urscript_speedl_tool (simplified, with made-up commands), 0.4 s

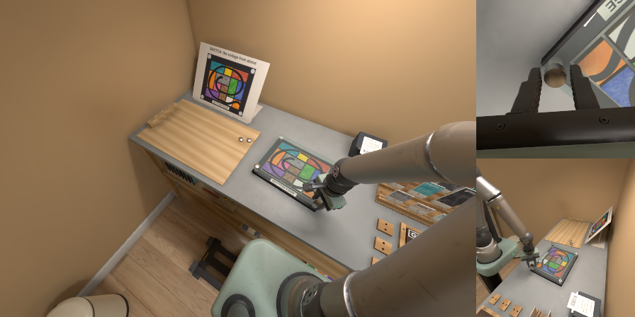R 297 632 241, 1 100 0, -18 0 98, 31. Base. Camera 690, 0 82 57, 100 0 0

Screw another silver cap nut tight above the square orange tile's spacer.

speedl(in_tool([0.000, -0.001, 0.000, 0.00, 0.02, 1.04]), a=5)
rq_move(254)
set_base([0.000, 0.000, 0.000])
